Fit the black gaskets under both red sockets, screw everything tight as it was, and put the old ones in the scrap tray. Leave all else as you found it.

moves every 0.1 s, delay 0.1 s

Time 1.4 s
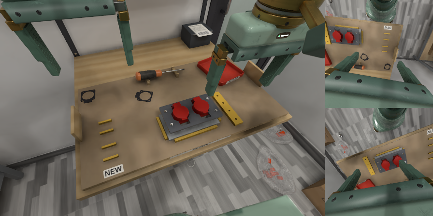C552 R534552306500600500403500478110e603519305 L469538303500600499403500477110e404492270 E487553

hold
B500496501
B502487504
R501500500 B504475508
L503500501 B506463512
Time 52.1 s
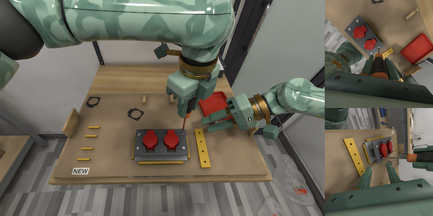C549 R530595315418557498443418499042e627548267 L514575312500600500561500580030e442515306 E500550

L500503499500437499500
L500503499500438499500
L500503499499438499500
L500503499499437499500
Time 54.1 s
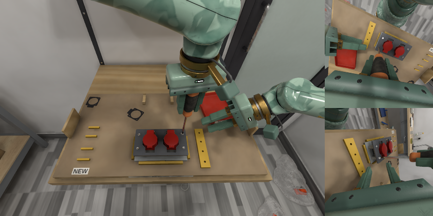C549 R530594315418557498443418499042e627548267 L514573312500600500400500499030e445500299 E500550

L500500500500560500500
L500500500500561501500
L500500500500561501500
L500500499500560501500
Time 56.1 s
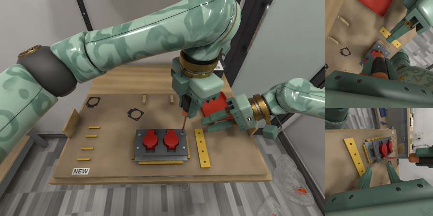C549 R530595315418557498443418499042e627548267 L514575312500600500533500406030e445544308 E500550

L500504500500479500500
L500504499500455500500
L500503499500443500500
L500503499500439500500e494478501
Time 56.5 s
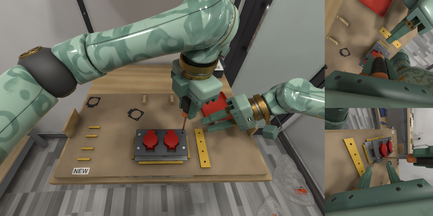C549 R530595315418557498443418499042e627548268 L514575313500600500557500418030e444540308 E500550

L500503499500438500500
L500503499499437500500
L500503499499437500500
L500503499499437500500
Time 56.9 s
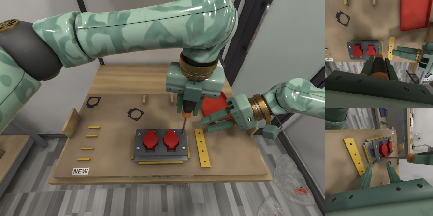C549 R530595315418557498443418499042e627548267 L514575312500600500600500502030e442526308 E500550

L500503499500438500500
L500503499500438499500
L500503499499437499500
L500503499499437499500
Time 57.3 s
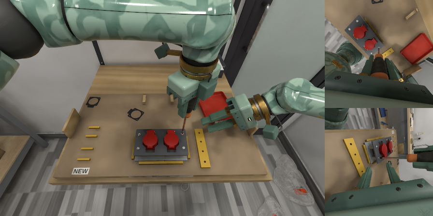C549 R530595315418557498443418499042e627548267 L514575312500600500561499579030e441515306 E500550

L500503499499437500500
L500503499499437500500
L500503499500438499500
L500503499500438499500
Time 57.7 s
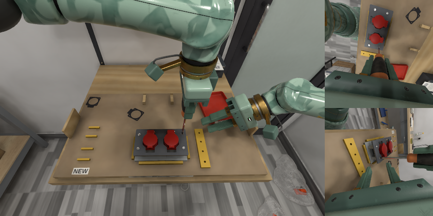C549 R530595315418557498443418499042e627548267 L514575312500600500487500599030e443507303 E500550

L500503499500437499500
L500502499500437499500
L500502499500437499500e510483489
L500502499500438499500e508492494
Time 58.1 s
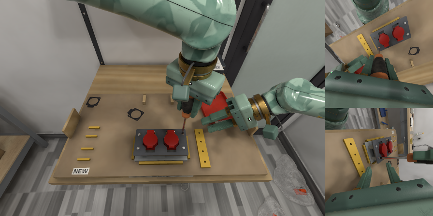C549 R530595315418557498443418499042e627548267 L514575312501600501414500552030e447497297 E500550

L500502500500438499500e503498498
L500502500499441499500e501502501
L500502500499462499500e499504503
hold
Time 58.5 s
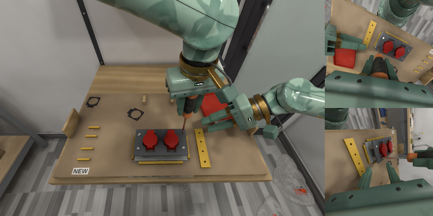C549 R530595315418557498443418499042e627548267 L514575312500600500408500461030e448494296 E500550

hold
L500502499500499500500
hold
L500502499500497500500
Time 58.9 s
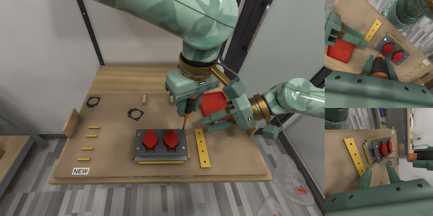C549 R530595315418557498443418499042e627548267 L514576312500600501410500456030e448495296 E500550

L500498500500487500500
L500493500500483499500
L499488499500507500500
L496486498500538500500
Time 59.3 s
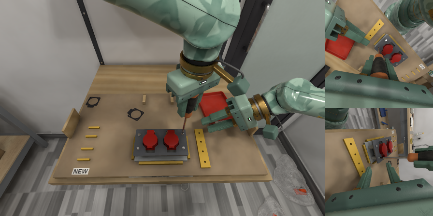C550 R530595315418557498443418499042e627548267 L514575312500600501417500445030e449493294 E500550

L493490498499554500500
L491494498499557501500
L489496496500558501500
L488497495500558500500
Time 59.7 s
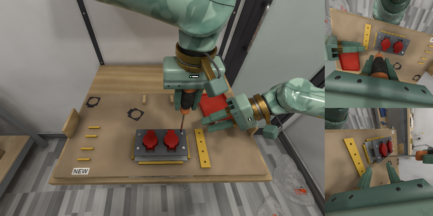C550 R530595315418557498443418499042e627548267 L512570311500600500400500509030e442499299 E500550

L485498494500558500500
L483498494500557501500
L482498493500557501500
L482499492499558501500
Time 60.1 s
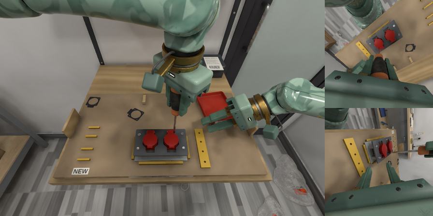C550 R530595315418557498443418499042e627548267 L504569309501600500450500586030e431510304 E500550

L481499492500558501500
L480499492500558501500e481528505
L480499492500557501500
L480500492499557501500
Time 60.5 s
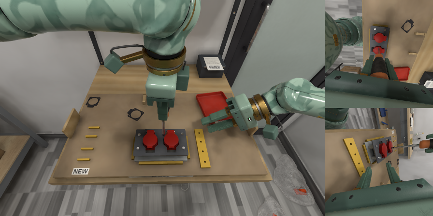C549 R530595315418557498443418499042e627548267 L497569306501600500522500598030e424519305 E500550

L480501492499558501500
L481501492500558501500
L482501493500558500500e489528500
L483501494500557500500e488520498
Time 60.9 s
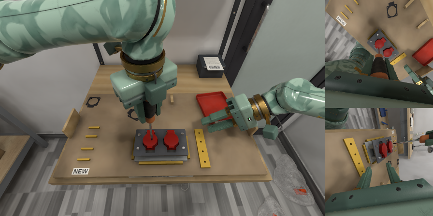C549 R530595315418557498443418499042e627548267 L488569303500600500592500539030e417532306 E500550

L484501495500558501500e487509497
L486501495500558501500e488502496
L488503494499558501500e488501496
L490504496499557500500e490502496
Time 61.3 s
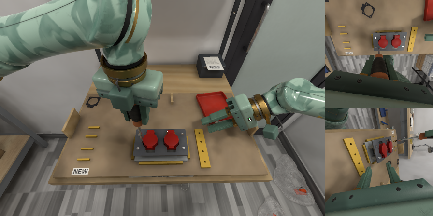C549 R530595315418557498443418499042e627548267 L481570301500600500590500456030e411535304 E500550

L494507497500557500500e494508498
L496509498500554500500e496510499
L498507499500535500500e498505499
L499502500500514500500e499502500
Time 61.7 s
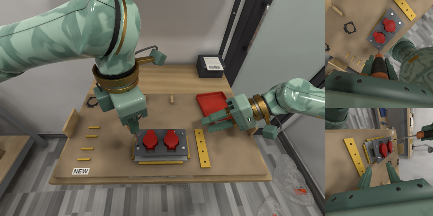C549 R530595315418557498443418499042e627548267 L479573300500600500533500406030e409538303 E500550

L500499499
hold
L500500499
L500503499
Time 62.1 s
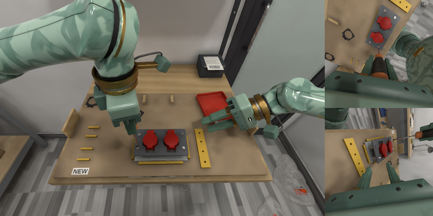C550 R530594315418557498443418499042e627548267 L479573300500600500528500404030e409538303 E500550

L500506499
L500508499
L500508499500496500500
L499505499500477500500
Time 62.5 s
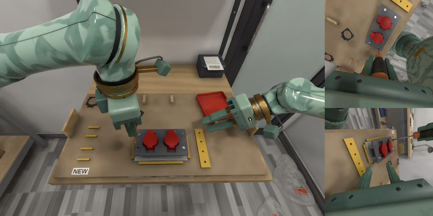C549 R530594315418557498443418499042e627548267 L479575300500600500528500404030e409540303 E500550

L499505499499456500500
L500505500499443500500
L500504499499439500500e498480498
L500505499499438500500
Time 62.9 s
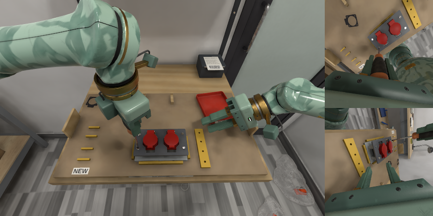C549 R530595315418557498443418499042e627548267 L479576300500600500580500440030e407531303 E500550

L499505499499438500500
L499504499499438500500
L499504499499438500500
L500504499499438500500
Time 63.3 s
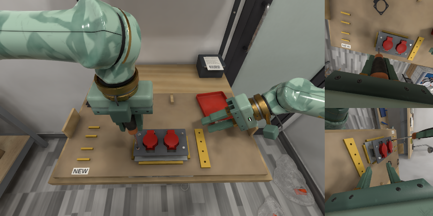C549 R530594315418557498443418499042e627548267 L479576300500600501597500525030e406520301 E500550

L500504499499438500500
L500504499499438500500
L499504499499438499500
L499503499499438499500
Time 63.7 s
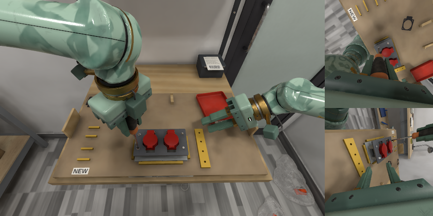C549 R530594315418557498443418499042e627548267 L479576300500600500541499591030e407509297 E500550

L500503499499439500500
L500503499499439500500
L500503498499438500500
L499503498500438499500e509479491
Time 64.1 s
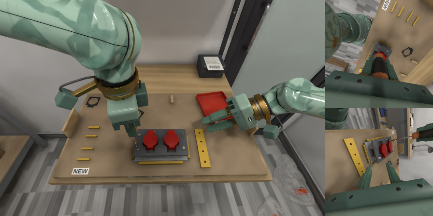C549 R530594315418557498443418499042e627548267 L479576300500600500466500594030e409501294 E500550

L499503498499438500500
L499503499499438500500
L500503499499438500500
L500503499499438500500
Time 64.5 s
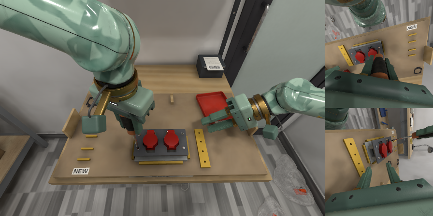C549 R530595315418557498443418499042e627548267 L479576300500600501405500532030e413492290 E500550

L499503499499442499500e513484490
L499503499499462499500e505495497
hold
L500503499499497500500
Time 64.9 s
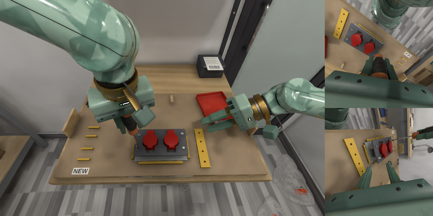C549 R530595315418557498443418499042e627548267 L479576300500600501410501457030e418484285 E500550

hold
hold
L499499498499504500500
L499494498499510500500
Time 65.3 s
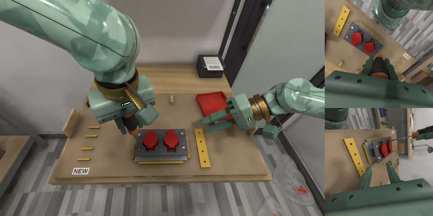C549 R530595315418557498443418499042e627548267 L479576300500600501410500457030e418484285 E500550

L500494499499524500500
L500496500499539500500
L500499500500552500500
L500500500500558500500
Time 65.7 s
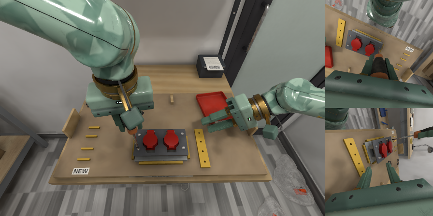C549 R530595315418557498443418499042e627548267 L479575300500600500400500499030e413491289 E500550

L500500499500560501500
L500500500500561501500
L500500500500560500500
L500500500500560500500
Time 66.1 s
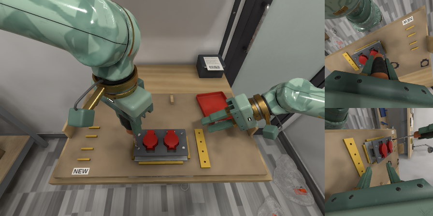C549 R530595315418557498443418499042e627548267 L479575300500600500428500569030e409499293 E500550

L500500499500561500500
L500500499500561500500
L500500499500560501500
L500500500500560501500
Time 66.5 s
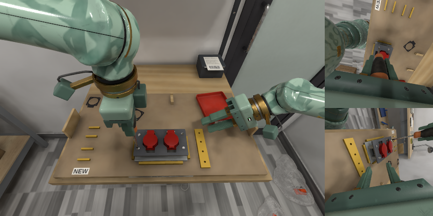C549 R530595315418557498443418499042e627548267 L479575300501600500519500598030e406513298 E500550

L500499500500561500500e500529508
L500499499500561500500
L500500499500561500500
L500500499500561500500
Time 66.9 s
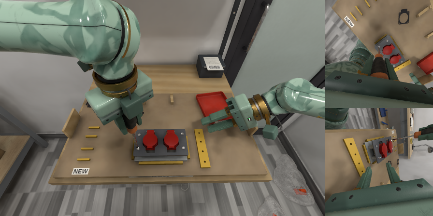C550 R530595315418557498443418499042e627548267 L479574300500600500588500547030e406524301 E500550

L500500499500561501500
L500500500500560501500
L500500500499560500500e506527504
L500500500499561500500
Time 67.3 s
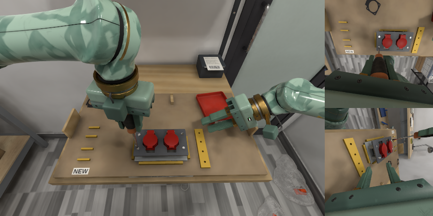C549 R530595315418557498443418499042e627548267 L479574300499600500596501471030e407531302 E500550

L500501499500561500500
L500502499500557500500
L500505499500536500500
L500507500500510500500
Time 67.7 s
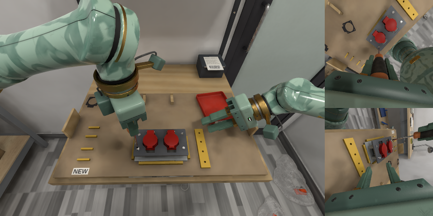C549 R530595315418557498443418499042e627548267 L479575300500600500532500405030e410543303 E500550

L500505499500479500500
L500503499500455500500
L500503499499442500500
L500503500499438500500e495478498
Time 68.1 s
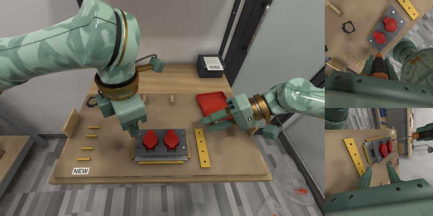C549 R530595315418557498443418499042e627548268 L479576300500600501556501417030e409540303 E500550

L500503499499438500500
L500503499500438500500
L500503499500437500500
L500503499499437500500
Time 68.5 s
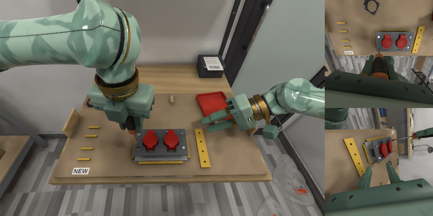C549 R530595315418557498443418499042e627548268 L479576300500600500600500502030e407526302 E500550

L500504499499437500500e499479496
L499503499499437500500
L499504499499438500500
L499504499499438500500
